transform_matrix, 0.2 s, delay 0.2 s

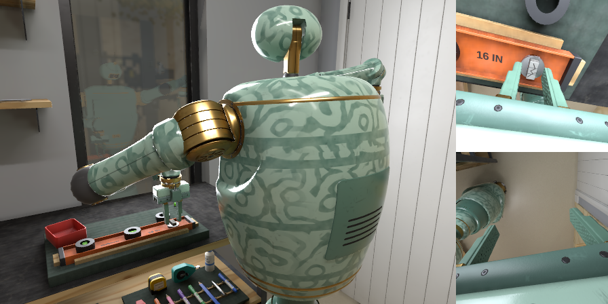R 176 -575 350, 0 0 -100, 0 -100 0, 110. L 408 156 70, 1 -1 -100, -3 -100 1, 32. Base. Camera -458 536 500, 80 -56 -21, -57 -82 0
right matrix: 1.000 0.001 -0.001 0.176 0.001 -1.000 -0.002 -0.575 -0.001 0.002 -1.000 0.350; gripper: 0.110
left matrix: 0.999 -0.031 0.007 0.408 -0.031 -0.999 -0.006 0.156 0.007 0.006 -1.000 0.070; gripper: 0.032
base: 0.000 0.000 0.000

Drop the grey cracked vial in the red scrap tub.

right matrix: 1.000 0.000 0.000 0.176 0.000 -1.000 -0.002 -0.575 0.000 0.002 -1.000 0.350
left matrix: 1.000 -0.030 0.006 0.407 -0.030 -1.000 -0.006 0.156 0.007 0.006 -1.000 0.065
